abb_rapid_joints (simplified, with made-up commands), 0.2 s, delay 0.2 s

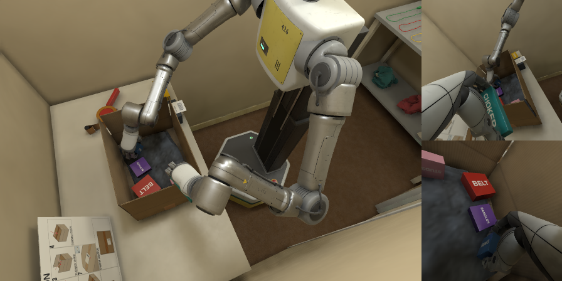R joints 53 17 -72 59 52 -46 6, 713 -42 851, -6 -23 -97, 64 73 -22, 42, tips 13 19 134, 25 77 135, 7 78 135, -11 71 131. L joints 19 44 2 120 81 -93 -28, 547 301 1134, 4 -8 -100, -38 92 -9, 104, tips 9 12 131, 25 -110 135, 7 -108 136, -11 -108 132. Torso joints 913. Base. Camera 584 572 1886, -19 -45 -87, -94 35 2
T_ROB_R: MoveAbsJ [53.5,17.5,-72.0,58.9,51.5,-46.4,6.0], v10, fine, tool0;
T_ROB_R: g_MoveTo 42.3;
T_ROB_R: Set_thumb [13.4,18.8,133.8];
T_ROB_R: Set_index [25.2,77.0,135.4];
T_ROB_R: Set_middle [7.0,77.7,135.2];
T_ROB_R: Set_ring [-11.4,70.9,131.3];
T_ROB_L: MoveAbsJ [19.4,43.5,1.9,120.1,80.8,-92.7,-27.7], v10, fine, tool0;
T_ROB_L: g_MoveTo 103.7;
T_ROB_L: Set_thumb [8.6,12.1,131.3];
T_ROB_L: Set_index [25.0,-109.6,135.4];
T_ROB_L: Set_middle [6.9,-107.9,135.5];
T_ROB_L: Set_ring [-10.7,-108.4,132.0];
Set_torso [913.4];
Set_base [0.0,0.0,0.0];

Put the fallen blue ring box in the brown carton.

T_ROB_R: g_MoveTo 44.3;
T_ROB_R: Set_thumb [13.4,17.8,133.8];
T_ROB_R: Set_index [25.2,78.1,135.4];
T_ROB_R: Set_middle [7.0,78.2,135.7];
T_ROB_R: Set_ring [-11.4,71.9,131.3];
T_ROB_L: g_MoveTo 89.7;
T_ROB_L: Set_thumb [4.6,1.9,132.3];
T_ROB_L: Set_index [24.6,-100.6,137.4];
T_ROB_L: Set_middle [6.3,-98.0,135.7];
T_ROB_L: Set_ring [-10.8,-104.2,132.8];
Set_base [0.1,0.0,0.0];
